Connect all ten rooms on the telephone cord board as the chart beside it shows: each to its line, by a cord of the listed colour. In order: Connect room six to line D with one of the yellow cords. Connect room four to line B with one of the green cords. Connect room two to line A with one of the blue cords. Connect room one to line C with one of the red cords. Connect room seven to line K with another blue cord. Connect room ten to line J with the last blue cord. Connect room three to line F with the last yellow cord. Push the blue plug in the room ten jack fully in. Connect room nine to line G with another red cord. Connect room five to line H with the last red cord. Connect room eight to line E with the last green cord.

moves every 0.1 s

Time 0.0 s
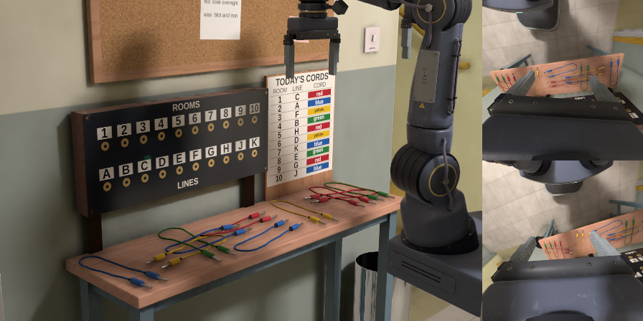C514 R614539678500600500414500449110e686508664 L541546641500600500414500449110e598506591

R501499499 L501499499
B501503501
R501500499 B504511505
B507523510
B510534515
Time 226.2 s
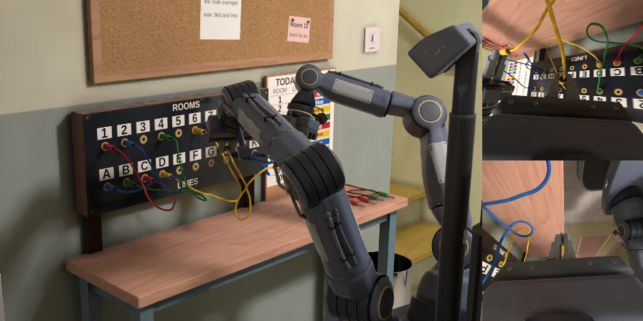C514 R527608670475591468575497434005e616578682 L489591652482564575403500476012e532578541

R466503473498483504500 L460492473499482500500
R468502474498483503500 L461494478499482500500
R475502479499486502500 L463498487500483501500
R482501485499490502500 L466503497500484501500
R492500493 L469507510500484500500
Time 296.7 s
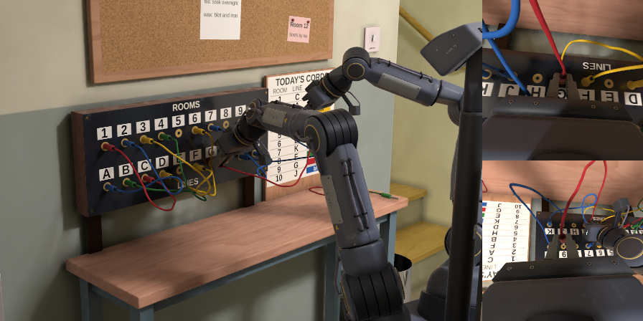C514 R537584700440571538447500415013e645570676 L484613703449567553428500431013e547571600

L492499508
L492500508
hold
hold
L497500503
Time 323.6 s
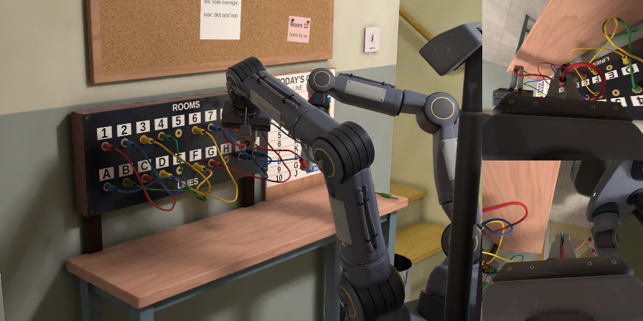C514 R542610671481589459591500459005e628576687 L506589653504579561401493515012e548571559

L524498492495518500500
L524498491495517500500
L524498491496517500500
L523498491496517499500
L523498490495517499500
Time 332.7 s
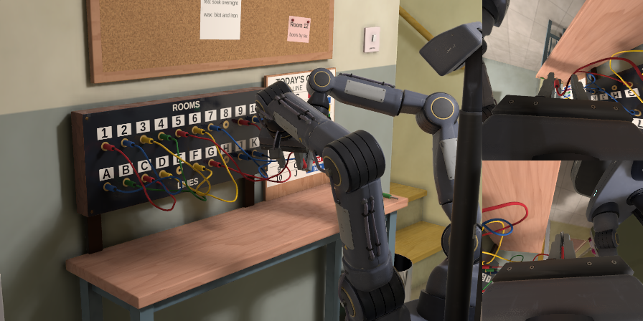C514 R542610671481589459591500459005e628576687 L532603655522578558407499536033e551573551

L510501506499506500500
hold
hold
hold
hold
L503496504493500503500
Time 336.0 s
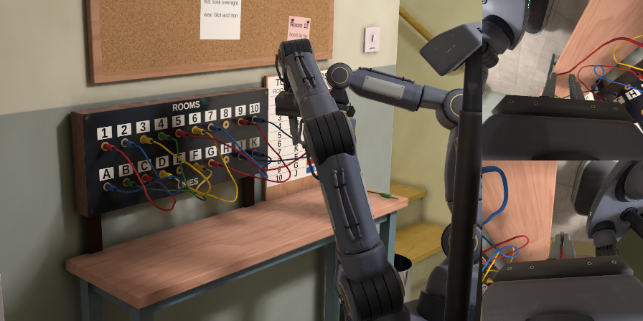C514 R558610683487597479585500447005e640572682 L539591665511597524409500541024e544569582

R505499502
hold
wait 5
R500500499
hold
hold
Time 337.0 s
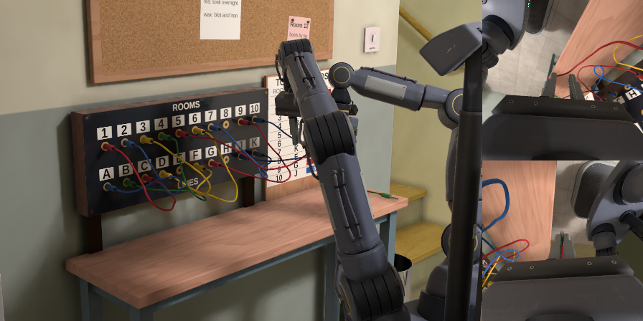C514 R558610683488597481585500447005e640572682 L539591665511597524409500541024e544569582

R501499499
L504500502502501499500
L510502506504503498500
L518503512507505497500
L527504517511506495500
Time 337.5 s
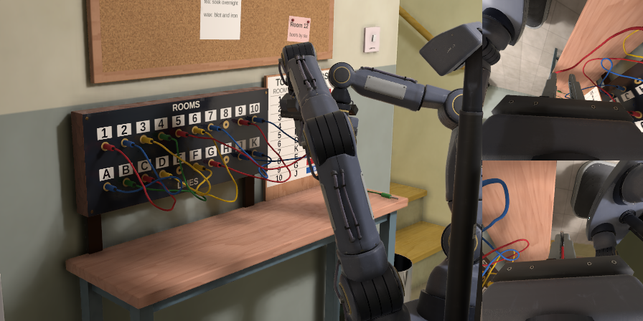C514 R559610683488597481585500447005e640572682 L545593670516594530411500546024e544569581

L528506518512507494500
L524508516510506495500
L518511512507504496500
L510514507
L504515503501501499500
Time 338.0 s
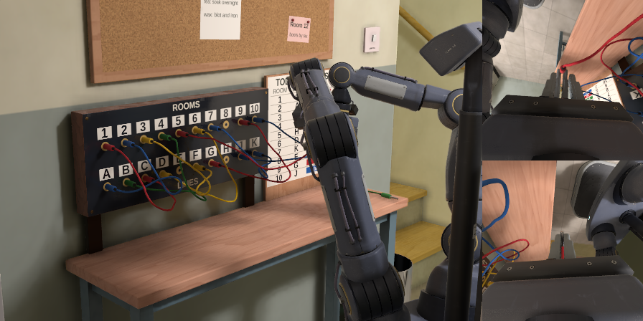C514 R559610683488597481585500447005e640572682 L554599677525588540415500553024e545569578

L502511501
L501507500
hold
hold
hold
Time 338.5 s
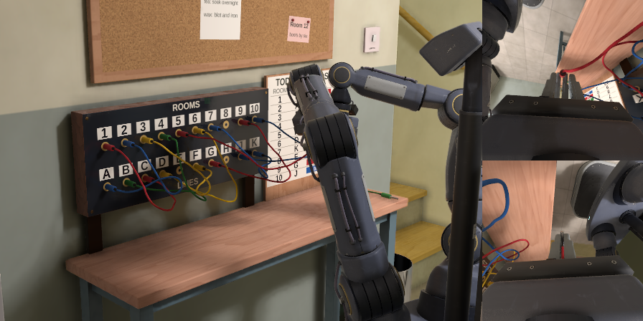C514 R559610683488597481585500447005e640572682 L555602677526588541415500553024e544569577

L501508500
L501515500500500500476
L501511499
L501503499
hold
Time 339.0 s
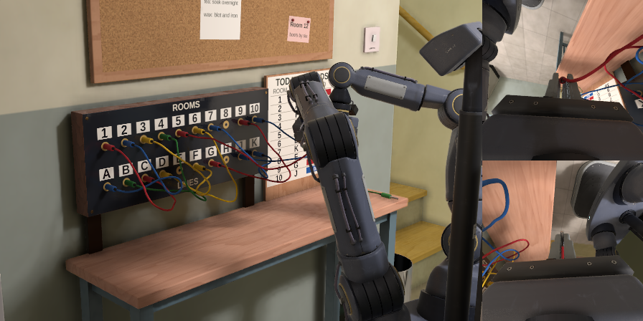C514 R559610683488597481585500447005e640572682 L555606677526588541415500553013e544569576

hold
hold
R501499499500500500520
hold
hold
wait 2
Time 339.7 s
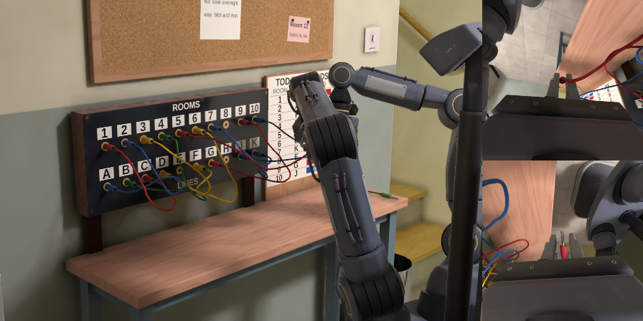C514 R559610683488597481585500447025e640572682 L555606677526588540415500553012e544569576

hold
R501499500 L500499499501499500500
R507495506 L499497499502496501500
R514490512501501500500 L497495498504493501500
R519491518501506500500 L495493498506488500500
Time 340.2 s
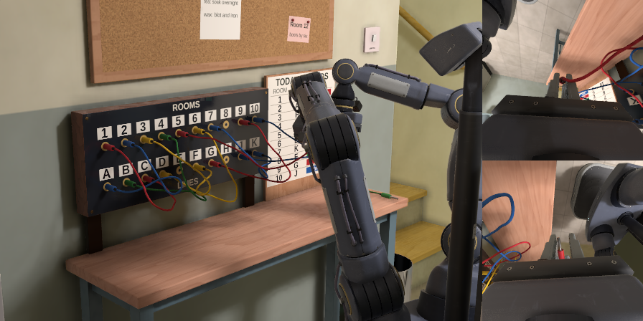C514 R563607687487597481584501446025e642572681 L553605677522586546411498546012e545569574

R520495521500511500500 L493492498507484500500
R520501521500515500500 L492492498507483500500
R519505520500517500500 L491492498508483500500
R518507519500518500500 L490492498508483501500
R518507520500518501500 L490493498508483501500
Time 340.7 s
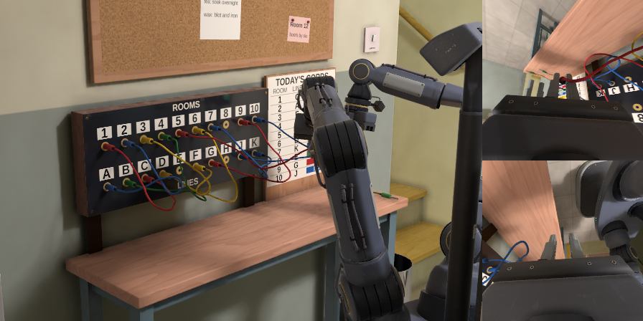C514 R573609699482597486564500423025e652571677 L548601676504578562401493515012e547570564

R517506519500517501500 L490495499508483500500
R517507520500518500500 L489496499508482500500
R517507520500518500500 L489498500508482500500
R516507520501518500500 L488499500508483501500
R514508521501518500500 L487499500507483501500
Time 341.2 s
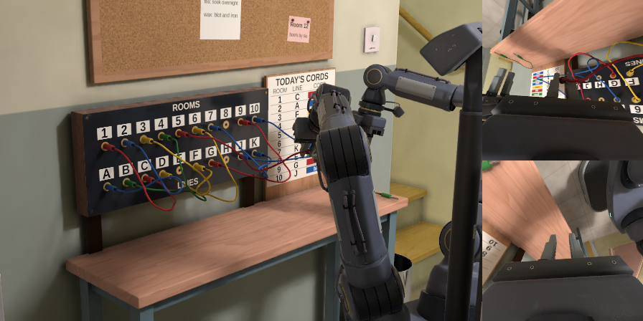C514 R582613710477597493534501406025e659571673 L542600676481568571402493481013e548572558

R513509521500518500500 L486500501507483500500
R512510522500518500500 L486501503507483500500
R511509522500518500500 L484502504507483500500
R510510522500518500500 L482503507507484500500
R508511522501517501500 L480503509506486500500
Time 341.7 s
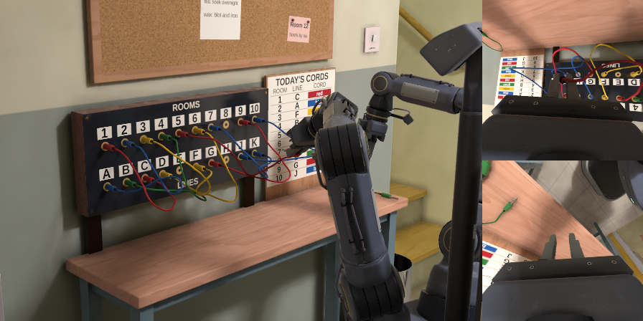C514 R588619722476597501500501400025e661571671 L533601680459559570413498451013e547571560

R507511523501517501500 L477505513505486501500
R507511523500518500500 L474506518504487501500
R506512524500518500500 L469508526502489500500
R504512524500518500500 L466509530501491500500
R504513524500518500500 L469513527501493500500
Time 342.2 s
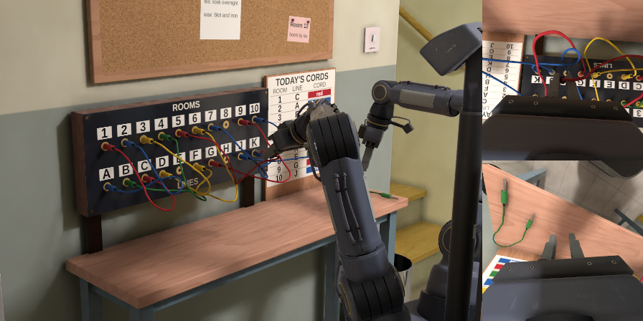C514 R591626736477597509466500406025e659571674 L516606693445556562425500434013e545569576

R504513524501518501500 L472517521500494500500
R504512522501517501500 L480522513
R504512523500517500500 L485525506
R504512524500518500500 L490523502
R504512523501518500500 L494517501
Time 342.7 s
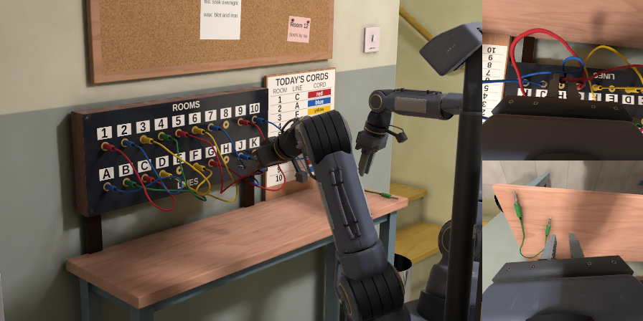C514 R593634750481597516437500423025e654572679 L507618699443556560428500431013e543570586

R504512523501518500500 L497508500
R504511522500517501500
R504510518500514501500
R502507513501510500500
R501503507501505500500
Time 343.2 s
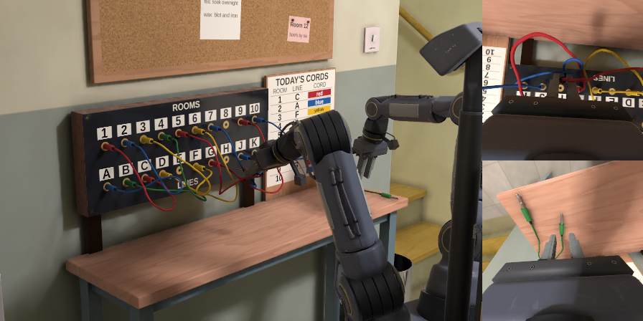C514 R594639760485597521419500441025e650574685 L506619699443556560428500431013e543570587

hold
R501499499500500500500
hold
L500500499
hold
hold
L500500499
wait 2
R501513497500502500500 L498494500
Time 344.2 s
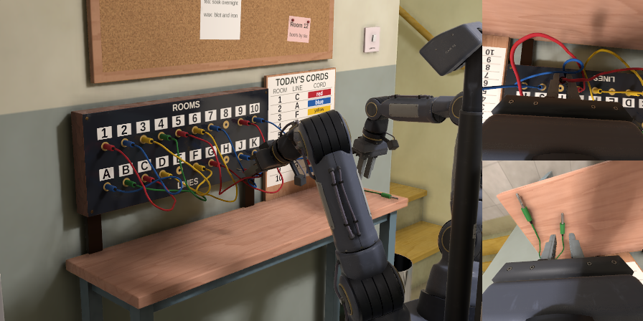C514 R595639760485597521419500441025e650574685 L506619699443556560428500431013e542570587

R502528496500504500500 L496488503
R503531496500503500500 L491489509
R502527497500502500500 L485492515
R501521498500502500500 L484495516
R501515498 L486498513
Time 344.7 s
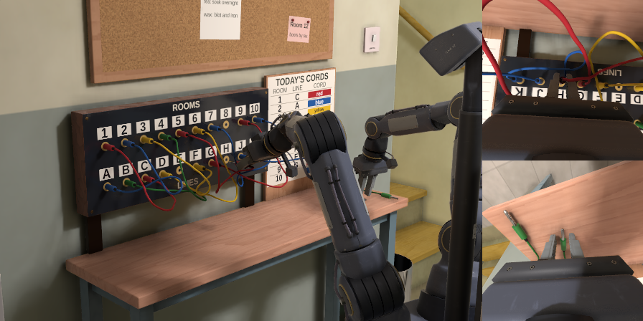C514 R595654759486597521416500446025e649575686 L500615705443557559428500431013e541572593

R501508498 L489498511
L490499509
L488501511
L490500509
L488499510
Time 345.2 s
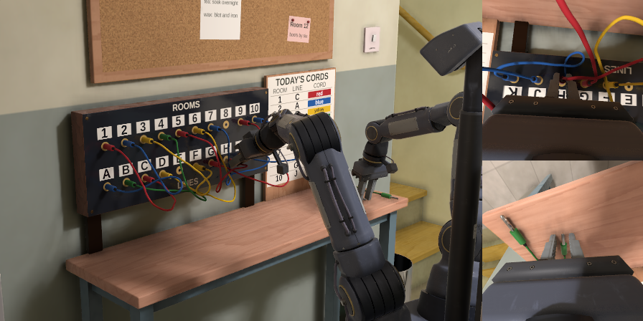C514 R596656758486597522416500446025e649575687 L496615711443557559428500431013e539573598

L487500511
L487500511
R499499500500500500475 L489500509
L490500508
hold
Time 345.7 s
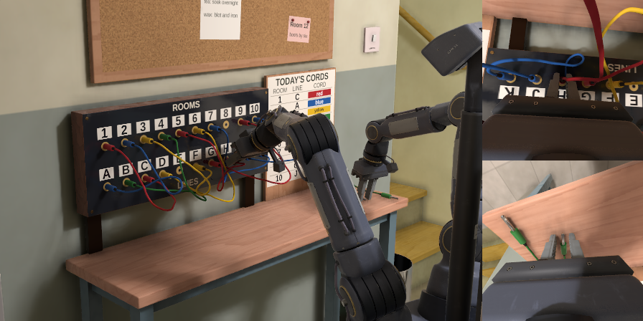C514 R596656758486597522416500446025e649575687 L494615713443558559428500431013e538575601

hold
hold
hold
hold
hold
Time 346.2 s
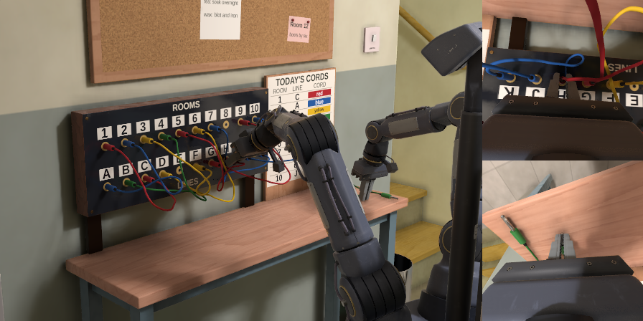C514 R596656758486597522416500446005e649575687 L493615713443558559428500431013e537575601

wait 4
R499502502
R498502502
hold
hold
L495500503501500501500
L499500499500500500514
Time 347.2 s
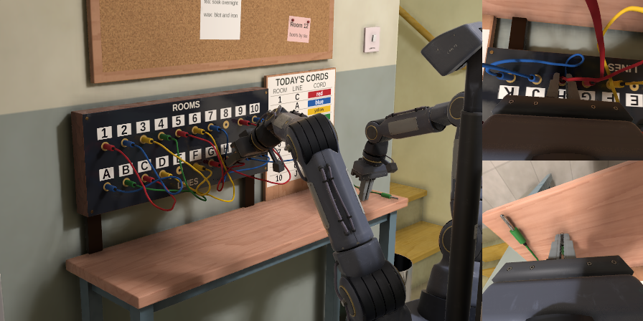C514 R595656759486597522416500446005e649575687 L493615713443558559428499431013e538575601

L500500499
L500500499
hold
hold
L501499498
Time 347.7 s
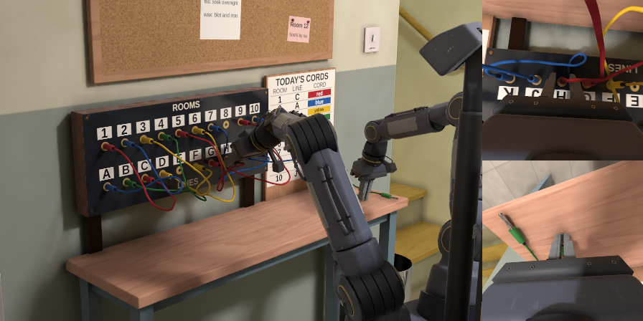C514 R595656759486597522416500446005e649575687 L493615713443558559428499431027e538574601

R500499500 L502498498
R500492500500499500500 L504493495
R500484500500497500500 L508486490
R500483500501492500500 L513478483
R501488501501486500500 L516472479
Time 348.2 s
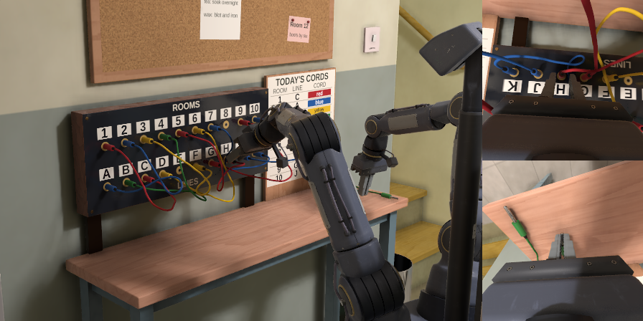C514 R595651759485597521419500441005e649575686 L496610709443558559428499431027e539573596

R501492502500483500500 L519469474
R501494502500483500500 L520470469
R500495502500482500500 L522471465
R501495502500482500500 L523473465500501500500
R500496502500482501500 L526478469499504500500
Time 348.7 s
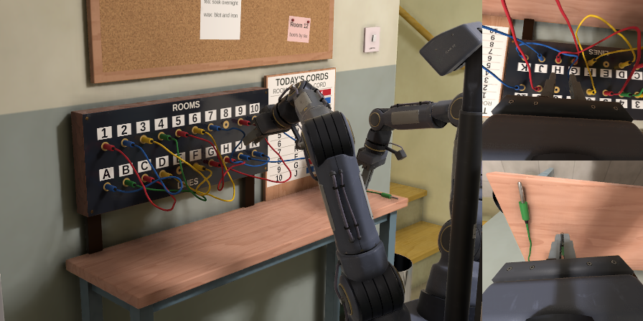C514 R595648761479597515443500418005e650576688 L508594692444557560427500432027e544570579

R501497502500482500500 L527484475498507499500
R501497502500481500500 L529489479497510499500
R500496502500481500500 L531493483496512498500
R501497502500482500500 L532497487496514498500
R501497502500482500500 L533500489495516498500
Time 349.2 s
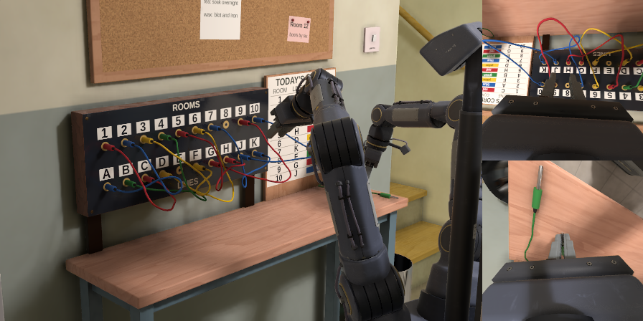C514 R596647762475597506475500403005e650578692 L524589682458562566415498448027e546570566

R502497502501482500500 L534502490495517498500
R501497502501482500500 L533502492496517498500
R501497501500482500500 L534503493496517498500
R501497501500482500500 L534504495496517499500
R502497502500481500500 L534506498496517500500
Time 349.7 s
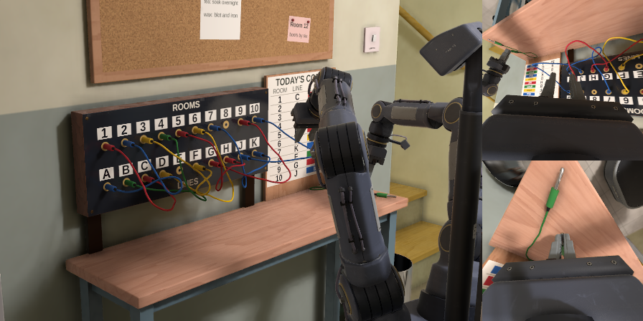C514 R596646764474597498510500400005e649581697 L543590678482568571403497478027e547571561

R502497502500481500500 L533508501497517501507
R502497502500482500500 L533510505499516503500
R502497502500482500500 L532511508500515504500
R502497502500482500500 L532514513501514505500
R502497502500482500500 L531517519502513506500
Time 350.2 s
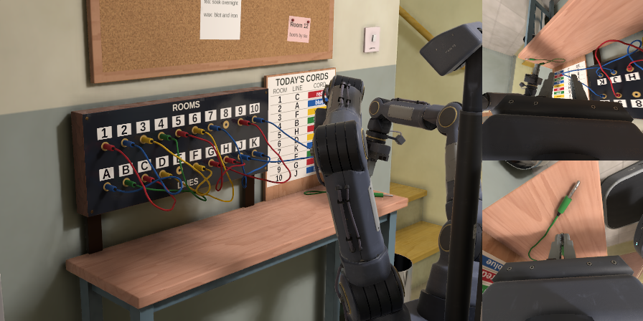C514 R597644765477597489544500410005e647585703 L561597682499570572401490508034e547570564

R502497502500482500500 L531519525504513509500
R502497502500483500500 L530521529506513510500
R501498501500486500500 L530523532507512510500
R501498500500489500500 L531524534508512511500
L531524534508512511500
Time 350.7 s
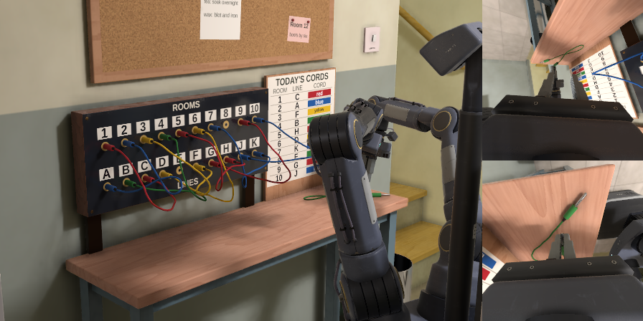C514 R598644767481597482568500427005e645589707 L578609699504562578409470528034e547569580

R500498499 L530523533507512511500
L527523534507512511500
L525523535508512511500
R500499499 L519523536508512511500e518504536
L513523537508512511500
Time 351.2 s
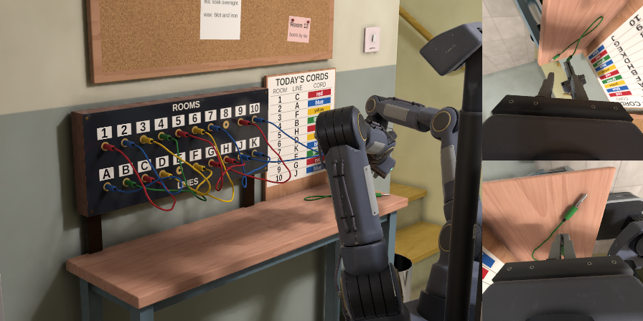C514 R598643767481597482569500427005e645589707 L593623718511553584426448542034e554570601

L505523540508512511500
R500499499500499500500 L497521541507512510500
L492521542507511511500
L488521542507510510500
L487517538506508507500
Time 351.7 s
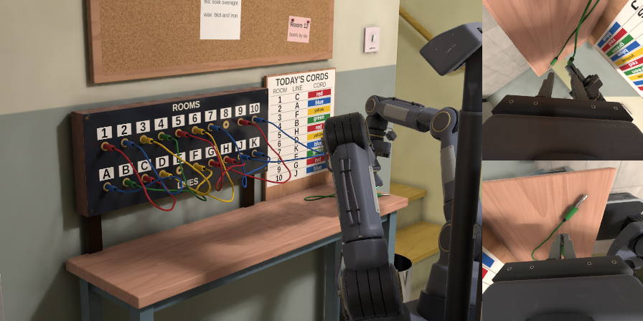C514 R598643767482597482569500428005e645589708 L593636741521545587450429549034e559578622

L484513531503504504500
L485508523
L487505515
L495501507
L498499501
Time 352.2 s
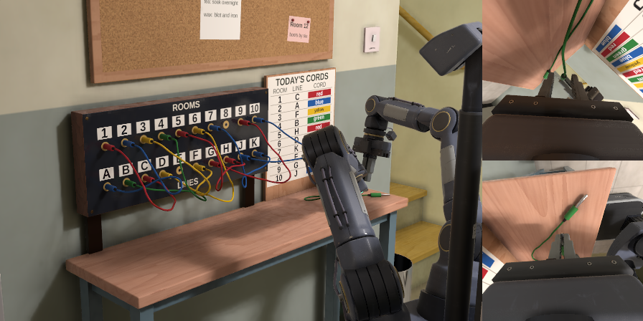C514 R598643767482597482569500428005e645589708 L587641753523543587454426549034e549587633

hold
L500499498501500500500
L500499499
hold
hold
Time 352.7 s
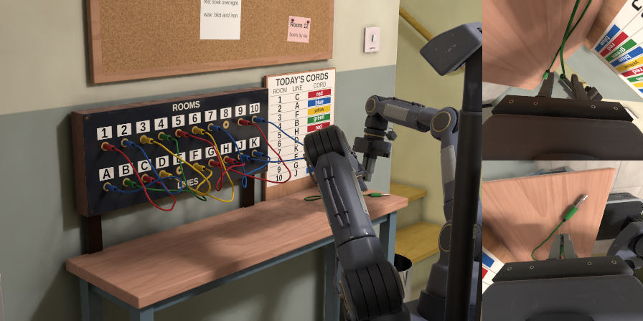C514 R598643767482597482569500428005e645589708 L587641753522543588454425548034e550587632

hold
hold
R500498498 L501499498
R501497497
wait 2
R500499498
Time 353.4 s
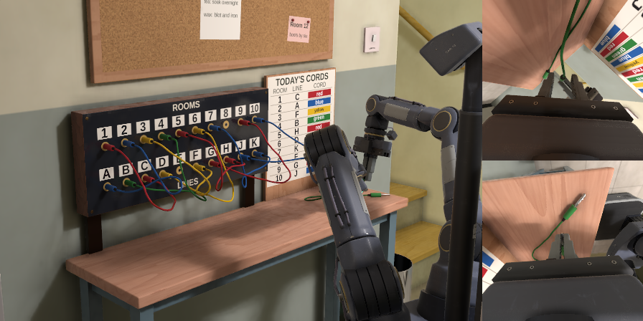C514 R599643767482597482569500428005e645589707 L587641753522543588454426548034e550586632

hold
L504500504499500501500
L509502513498500502500
L510503518498499502500
L512503519498499502500
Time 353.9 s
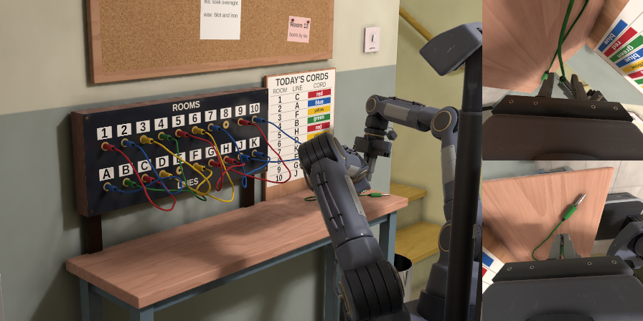C514 R599643766482597482569500428005e645588707 L590642759521546586455426550034e548592638

L510502514
L504501506499500501500
hold
L499498498501500500467
hold
